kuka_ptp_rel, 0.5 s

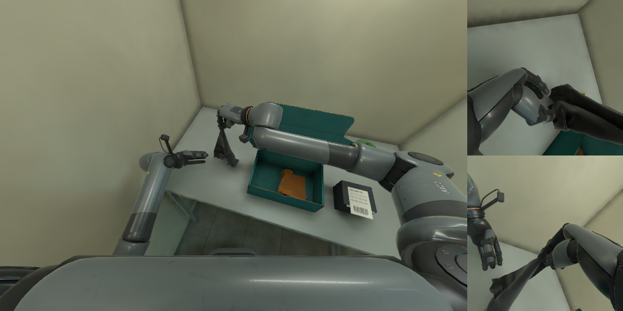R joints 49 50 -64 113 31 -31 39, 579 47 249, 26 33 -91, 57 70 42, 0, tips 11 46 122, 23 46 123, 6 55 128, -12 43 118. L joints -5 13 -7 111 43 -64 88, 539 138 107, 23 -94 -25, -56 -34 76, 37, tips 16 -20 124, 26 -74 125, 6 -74 124, -15 -74 121. Torso joints 760. Base. Head 0 54. Camera 123 1 685, 58 0 -81, 0 -100 0

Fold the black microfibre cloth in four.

R: PTP_REL {A1 0.08, A2 -0.03, A3 0.00, A4 0.03, A5 0.02, A6 -0.11, A7 0.03}
L: PTP_REL {A1 2.27, A2 0.05, A3 -6.51, A4 -3.23, A5 -3.86, A6 5.00, A7 4.88}
L: GRIP(37.6)
